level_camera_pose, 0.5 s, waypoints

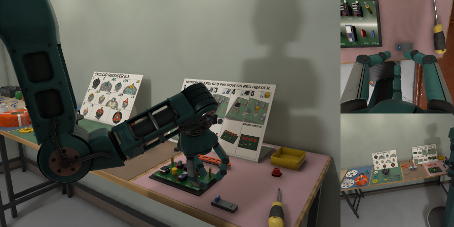R 92 327 640, 28 94 17, 38 5 -92, 34, tips 0 -25 153, 22 13 152, -22 13 152. Base. Camera 414, 0 24 97, 100 2 0
R523582410528594517538505408034t500500500i500500500m500500500 B500500500

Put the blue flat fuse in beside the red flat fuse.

R525586408529594516538504408034
